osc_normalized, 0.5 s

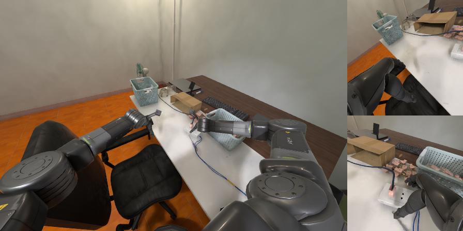R 489 -506 68, 46 9 -88, 20 -98 0, 93, tips 15 -7 124, 21 101 125, 4 100 126, -13 101 122, -27 98 105. L 577 -214 131, -8 -24 -97, -95 32 0, 89, tips 16 5 124, 21 -99 125, 4 -99 125, -13 -99 121, -28 -99 105. Camera 86 -50 646, 65 -43 -63, -53 -85 2

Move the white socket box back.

[-0.226, 0.209, 0.423, 0.000, 0.000, 0.000, -0.95, 0.000, 0.000, 0.000, 0.000, 0.000, 0.000, 0.000, 0.000, 0.000, 0.000, 0.000, 0.000, 0.000, 0.000, 0.000, 0.000, 0.000, 0.000, 0.000, 0.000, 0.000, -0.86, 0.000, 0.000, 0.000, 0.000, 0.000, 0.000, 0.000, 0.000, 0.000, 0.000, 0.000, 0.000, 0.000, 0.000, 0.000]
